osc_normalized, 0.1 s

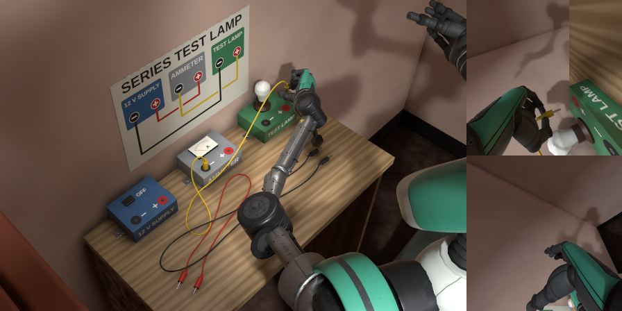R 513 -148 503, 86 50 12, 51 -80 -32, 96, tips 15 -12 123, 21 106 124, 4 106 125, -13 107 122, -28 104 102. L 782 20 123, 82 42 -39, -45 89 1, 1, tips 19 -35 106, 19 -56 108, 6 -46 61, -10 -44 55, -22 -43 50. Base. Camera -260 510 1153, 62 -20 -76, -32 -95 -1

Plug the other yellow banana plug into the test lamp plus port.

[0.000, 0.000, 0.000, 0.000, 0.000, 0.000, -1.00, 0.000, 0.000, 0.000, 0.000, 0.000, 0.000, 0.000, 0.000, 0.000, 0.000, 0.000, 0.000, 0.000, 0.000, 0.000, 0.000, 0.000, 0.000, 0.000, 0.000, 0.000, 1.00, 0.000, 0.000, 0.000, 0.000, 0.000, 0.000, 0.000, 0.001, 0.009, 0.000, 0.000, 0.000, 0.000, 0.000, 0.000, 0.000, 0.000, 0.000]
